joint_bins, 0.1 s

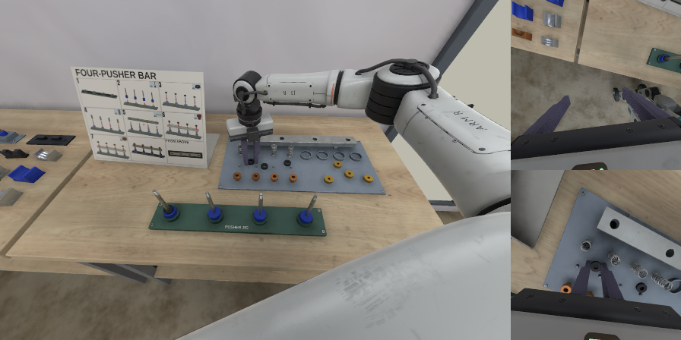R joints 88 25 -100 70 -88 79 -131, 560 -162 12, 0 0 -100, -8 -100 0, 25. L joints -12 118 22 97 118 -94 17, 392 442 257, 0 0 -100, 0 -100 0, 128. Torso joints 384. Base. Head -20 50. Camera 142 -26 481, 60 -22 -77, -34 -94 0

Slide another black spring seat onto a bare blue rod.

130 129 129 130 129 130 130 0 128 128 128 128 128 128 128 255 128 128 128 128 128 128
